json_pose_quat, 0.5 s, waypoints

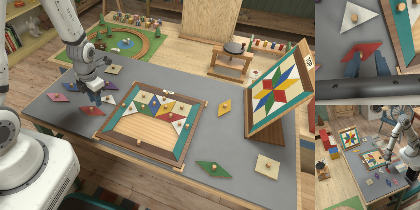R 399 -31 77, 0 -1 -100, -39 -92 0, 27. Camera -98 -437 680, 66 21 -72, 30 -95 1
{"arm": {"position": [0.399, -0.031, 0.077], "rotation": [0.003, 0.981, -0.196, 0.002], "gripper": 0.027}}

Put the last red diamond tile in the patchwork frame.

{"arm": {"position": [0.391, -0.006, 0.067], "rotation": [-0.001, 0.989, -0.150, 0.000]}}
